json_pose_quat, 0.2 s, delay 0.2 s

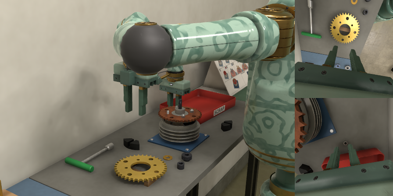R 477 -113 896, 0 0 -100, 99 -12 0, 23. L 359 305 1051, 0 0 -100, -100 1 0, 34. Base. Camera -196 1081 1402, 53 -79 -32, -83 -56 0
{"right": {"position": [0.477, -0.113, 0.896], "rotation": [0.002, -0.747, -0.665, -0.001], "gripper": 0.023}, "left": {"position": [0.359, 0.305, 1.051], "rotation": [0.001, -0.704, 0.711, -0.002], "gripper": 0.034}, "base": [0.000, 0.000, 0.000]}

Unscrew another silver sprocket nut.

{"right": {"position": [0.430, -0.079, 0.975], "rotation": [-0.001, -0.925, -0.379, 0.001]}, "left": {"position": [0.359, 0.306, 1.051]}}
